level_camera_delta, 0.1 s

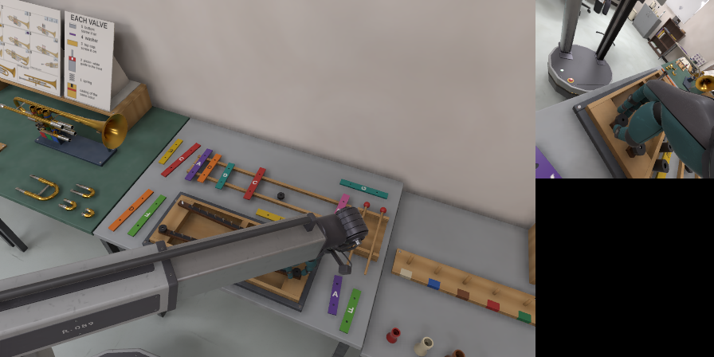R 83 935 461, 0 100 -1, -100 0 -2, 21, tips 15 28 122, 24 65 123, 6 65 123, -8 32 78, -18 32 70. Base. Camera 1000, 0 76 65, 100 -1 0

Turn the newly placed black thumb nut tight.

R500500500500500500484t500505498i499497499m500498498r500499499l500500501 B500500500
